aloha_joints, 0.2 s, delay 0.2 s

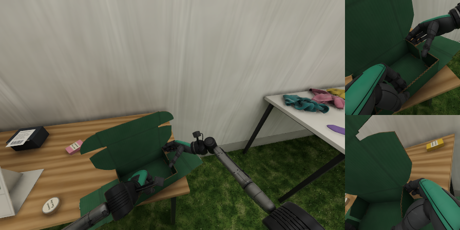R joints 27 15 -30 66 89 -58 -2, 477 16 844, -44 79 -43, 90 41 -15, 96, tips 16 -12 123, 21 105 124, 4 106 125, -13 106 122, -28 104 103. L joints 6 42 -49 129 1 -72 82, 335 72 841, -1 -32 -95, -97 -22 8, 0, tips 18 -39 123, 22 -52 124, 6 -49 124, -12 -45 120, -27 -50 109. Torso joints 329. Base. Head -2 36. Camera 107 -3 1398, 78 -3 -62, -3 -100 0
[0.098, 0.739, -0.855, 2.259, 0.026, -1.254, 1.430, 0.00, 0.018, -0.039, 0.123, 0.022, -0.052, 0.124, 0.006, -0.049, 0.124, -0.012, -0.045, 0.120, -0.027, -0.050, 0.109, 0.468, 0.269, -0.520, 1.160, 1.558, -1.012, -0.029, 1.00, 0.016, -0.012, 0.123, 0.021, 0.105, 0.124, 0.004, 0.106, 0.125, -0.013, 0.106, 0.122, -0.028, 0.104, 0.103, 0.329, 0.000, 0.000, 0.000, -0.034, 0.628]

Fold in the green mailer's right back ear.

[0.096, 0.732, -0.865, 2.237, 0.023, -1.247, 1.428, 0.00, 0.020, -0.071, 0.105, 0.019, -0.034, 0.115, 0.005, -0.041, 0.120, -0.012, -0.043, 0.119, -0.027, -0.050, 0.109, 0.470, 0.259, -0.518, 1.130, 1.561, -1.011, -0.054, 1.00, 0.013, -0.011, 0.123, 0.022, 0.105, 0.124, 0.004, 0.104, 0.125, -0.013, 0.106, 0.122, -0.028, 0.103, 0.103, 0.329, 0.000, 0.000, 0.000, -0.034, 0.628]
